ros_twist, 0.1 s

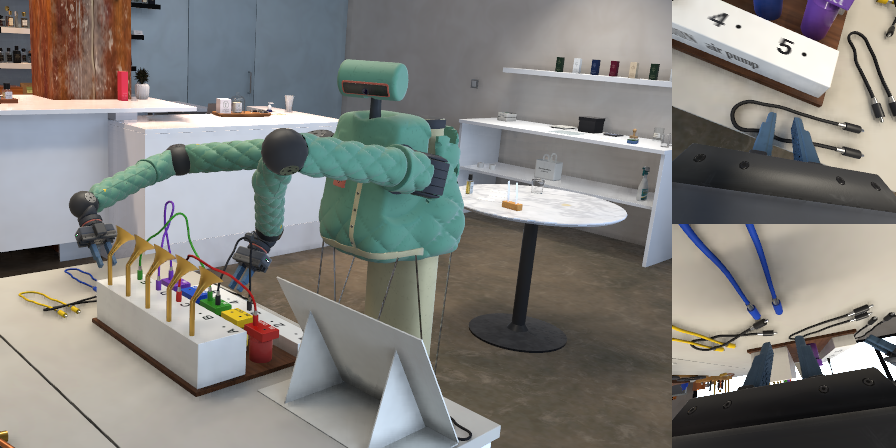R 813 -357 83, -1 71 -71, -100 -3 -1, 32. L 531 -79 37, 65 12 -75, 18 -98 0, 23. Base. Camera 1754 1642 780, -66 -71 -25, -74 67 6

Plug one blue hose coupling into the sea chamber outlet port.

right_twist: {linear: {x: 0.000, y: 0.000, z: 0.000}, angular: {x: 0.00, y: 0.00, z: 0.00}}
right_gripper: {position: 0.032}
left_twist: {linear: {x: 0.000, y: 0.000, z: 0.000}, angular: {x: 0.00, y: 0.00, z: 0.00}}
left_gripper: {position: 0.023}
cmd_vel: {linear: {x: 0.000, y: 0.000}, angular: {z: 0.00}}
